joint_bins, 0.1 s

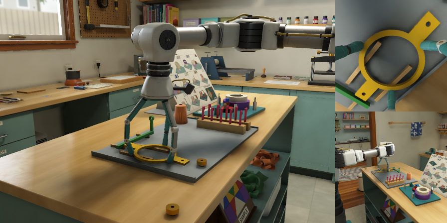R joints 100 9 -94 67 -88 87 148, 613 84 23, 5 -1 -100, 0 100 -1, 107, tips 0 -57 199, 52 31 199, -54 32 199. Torso joints 277. Camera 278 780 311, 39 -89 -23, -92 -39 -1

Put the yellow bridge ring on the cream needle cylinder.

131 129 130 128 130 131 128 134 128 128 128 128 128 128 128 128 128 128
